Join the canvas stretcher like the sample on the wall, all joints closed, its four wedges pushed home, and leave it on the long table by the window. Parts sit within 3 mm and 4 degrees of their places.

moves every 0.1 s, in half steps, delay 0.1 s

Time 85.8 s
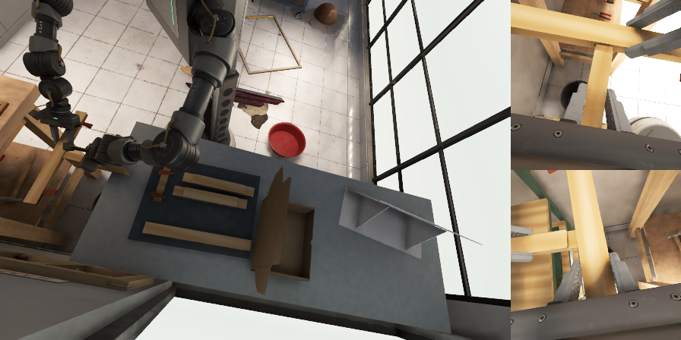C564 R362737364491580441401500515039e361655462 L384737349438577514522501598027e480651325

hold
L496498502500496500500
L494498505500494500500
L493498507500492502500
L493498507500490502500
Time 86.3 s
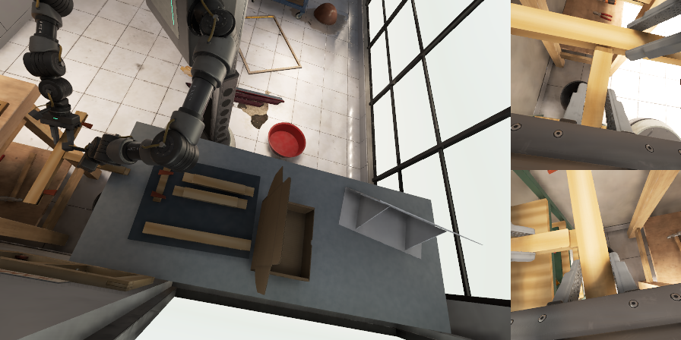C564 R362737364491580441401500515039e361655462 L383737349438577513520500598027e479652326

L493498507500490500500
L493498507500492500500
hold
hold
hold
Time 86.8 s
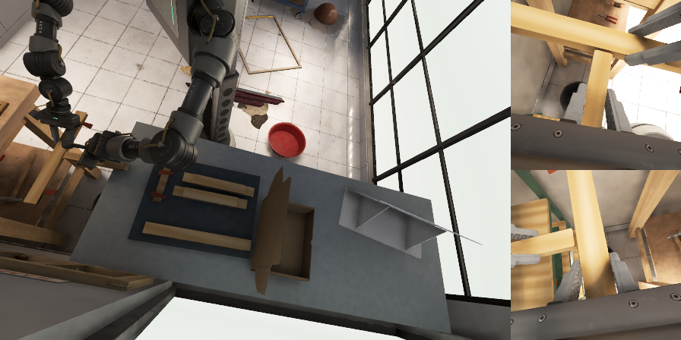C564 R362737364491580441401500515039e361655462 L382737350437577509514500599027e478653326

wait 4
L502496502
hold
hold
L500498500
L500498500500500502515e496496500
hold
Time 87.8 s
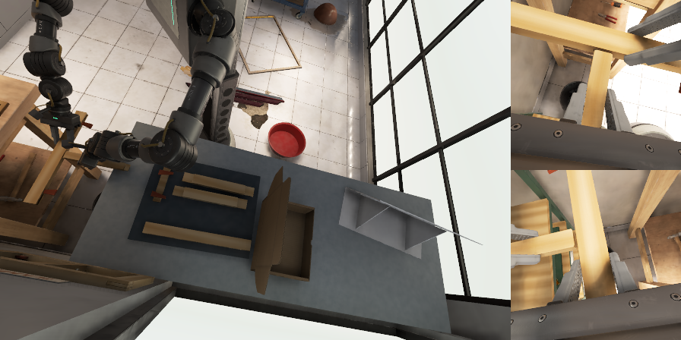C564 R362737364491580441401500514039e361655462 L382737351437577509514500599027e478653326

L500498500
hold
L502498500
L502476500
L502448500500500500513
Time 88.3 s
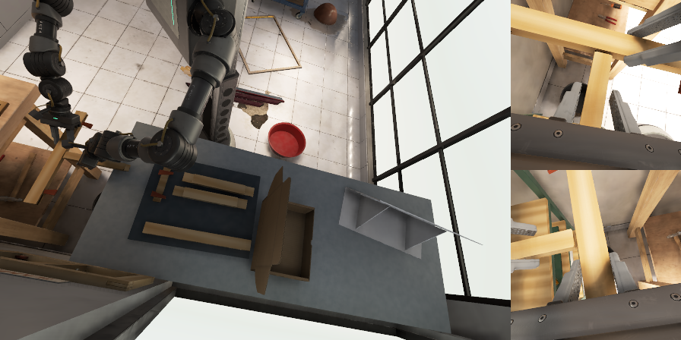C564 R362737364491580441401500515039e361655462 L382736350437577509514500599042e478652326

L508430499500500498500
L520432496
L553450487500500496500
L586472477499500494500
L611490472499500490500
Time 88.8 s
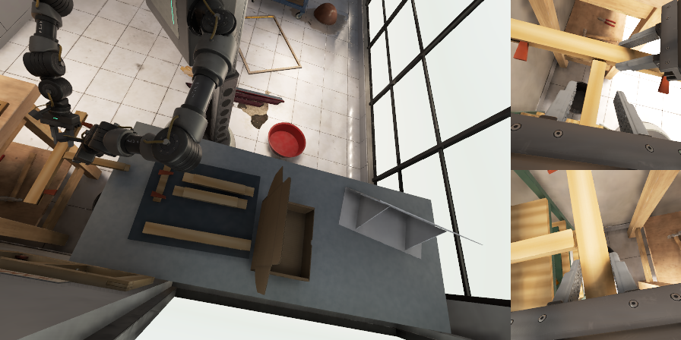C564 R362737364491580441401500515039e361655461 L386723350438578509514500599055e483644322

L619496470499502490500
L621500470499502490500
L621500470499500490500e603474497
L623500471499500490500e602470503
L621500470499500490500
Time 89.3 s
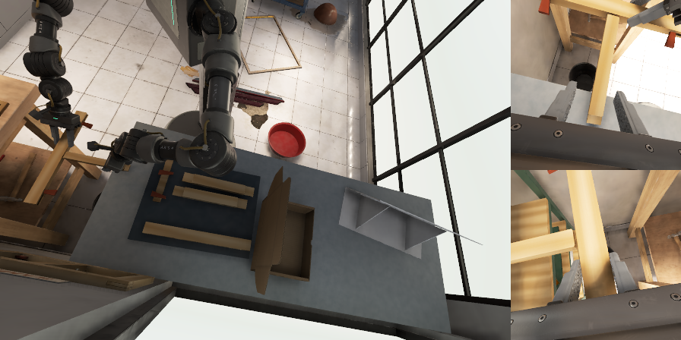C564 R362737364491580441401500515039e361655462 L414722342444582508514501599055e507638320

L621500470499500490500
L621500470499500490500
L621500470499500490500
L621500470499500490500
L621500468499500490500
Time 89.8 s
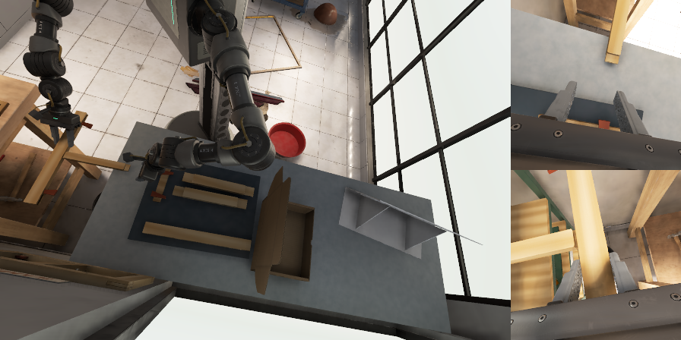C564 R362737364491580441401500515039e361655461 L444722335451587507514500599055e533632324

L619500468499502490500
L621500468499502490500
L621498470499500490500
L623498471499500490500
L623498469499500490500e568486552
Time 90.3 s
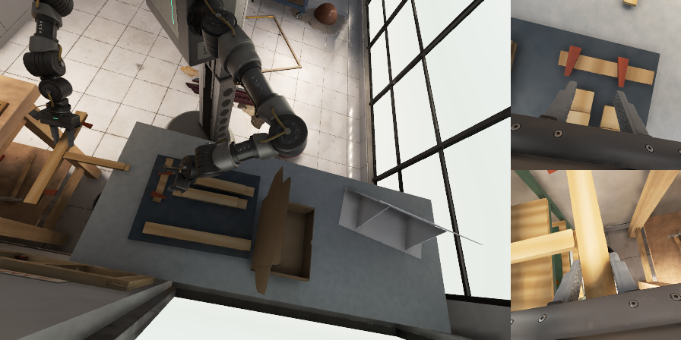C564 R362737364491580441401500515039e361655461 L470721328457590506515500599055e555627334

L623500469499500490500e564488554
L621500470499500490500e558486549
L619500470499500488500e549486542
L611502472499500490500
L584510477499500492500
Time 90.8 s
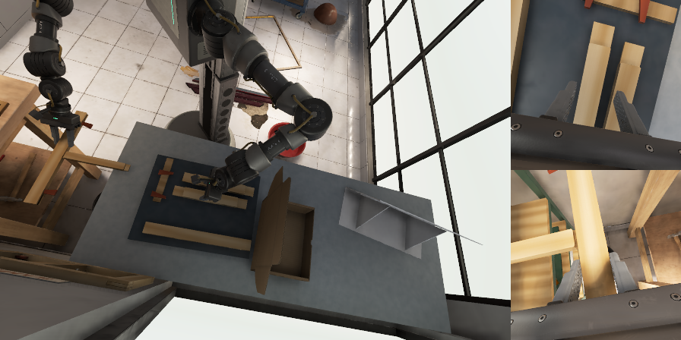C564 R362737364491580441401500515039e361655462 L499721321464593505515500599055e570624347

L557518487
L527516494
hold
hold
hold
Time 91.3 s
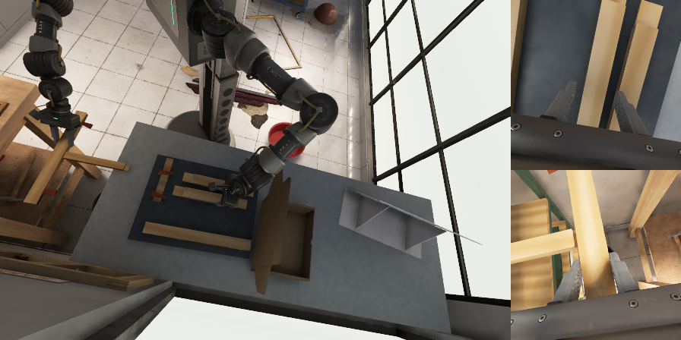C564 R362737364491580441401500515039e361655462 L515724316469595505515500599055e573622350

hold
hold
L494518501
L490536503
L490544505500500498500
L490540503
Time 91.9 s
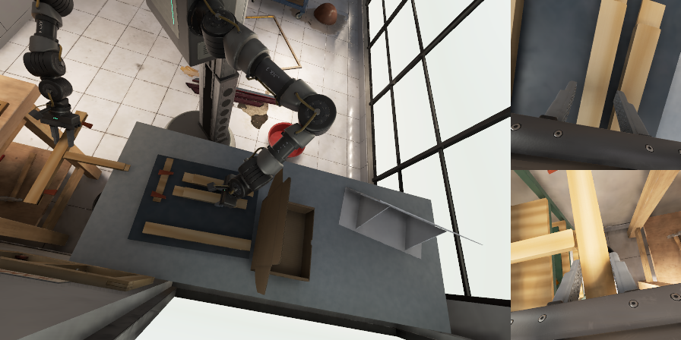C564 R362737364491580441401500515039e361655462 L514727317469595505515500599055e571623348

L492534501
L494530501
L498518502
L500508502
hold
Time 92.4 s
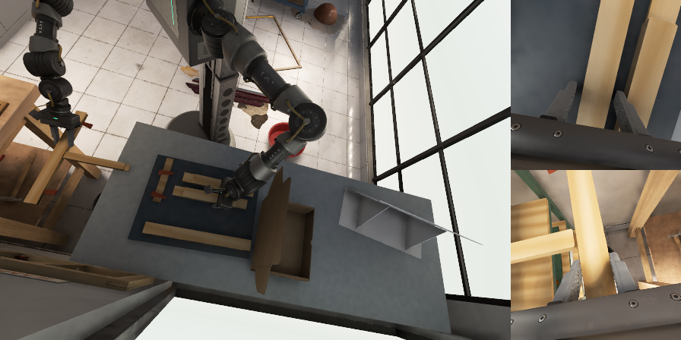C564 R362737364491580441401500515039e361655461 L512735317470595505515500599055e567625343

L500498502500498500460
L500498500500500500460
L500498500500500500460
L500500500500500500460
L500500500500500500490
